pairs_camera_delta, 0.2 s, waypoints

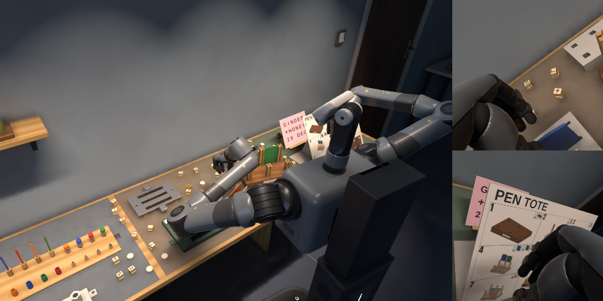R 490 -81 1483, -1 83 56, 11 -56 82, 15, tips 17 31 124, 25 63 125, 6 62 125, -13 41 66. L -7 95 1396, -2 82 57, 65 45 -61, 23, tips 17 -27 124, 25 -67 124, 6 -67 124, -13 -40 67. Base. Camera 1012, 2 -82 -57

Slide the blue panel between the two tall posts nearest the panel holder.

R: position x=+0 y=+0 z=+0 grip=+1 thumb thumb_x=+0 thumb_y=+0 thumb_z=+0 index index_x=+0 index_y=+0 index_z=+0 middle middle_x=+0 middle_y=+0 middle_z=+0 ring ring_x=+0 ring_y=+0 ring_z=+0 | L: position x=+1 y=+21 z=+13 grip=-14 thumb thumb_x=+0 thumb_y=-7 thumb_z=+0 index index_x=+0 index_y=+7 index_z=+0 middle middle_x=+0 middle_y=+8 middle_z=+0 ring ring_x=+0 ring_y=+0 ring_z=+0 | base forward=+0 left=+0 turn_left=+0.0
